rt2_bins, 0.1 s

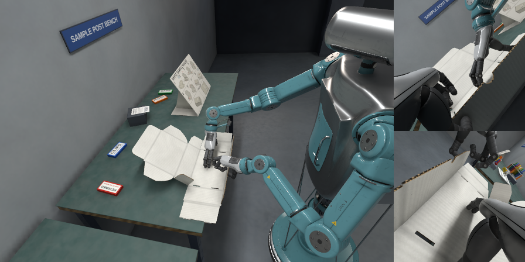R 570 -78 801, 1 -4 -100, 9 100 -4, 96, tips 15 -37 106, 21 129 107, 4 133 107. L 498 72 861, 41 -11 -91, -88 24 -42, 31, tips 17 -15 107, 16 -78 107, 6 -43 74. Base. Camera 380 718 1604, 24 -75 -61, -97 -23 -10

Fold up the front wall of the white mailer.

0 128 128 128 128 128 128 0 128 128 128 128 128 128 128 127 129 138 128 127 128 128 128 181 128 128 128 128 128 128 128 128 128 128 128 128
